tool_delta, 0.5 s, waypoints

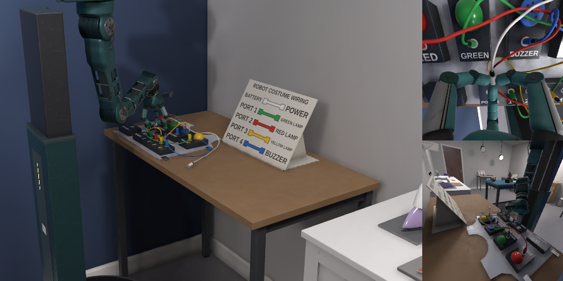R -238 759 2399, 11 99 7, 4 7 -100, 11, tips 0 -14 136, 12 7 137, -12 7 135. Base. Camera 825, 0 33 94, 100 0 0

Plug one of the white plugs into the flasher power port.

R491502513502502497489t500504498i495497497m503498499 B500500500
